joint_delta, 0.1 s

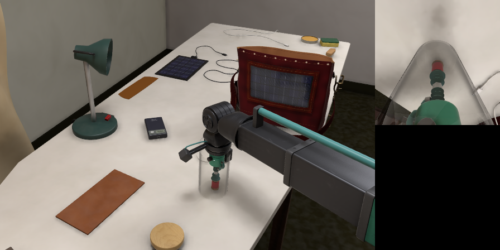R joints -22 85 146 122 0 -85 -92, 740 283 36, 0 0 -100, 91 41 0, 40. Torso joints 596. Camera -24 543 709, 83 -20 -53, -23 -97 0

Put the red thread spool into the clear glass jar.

R500506500500500494500500
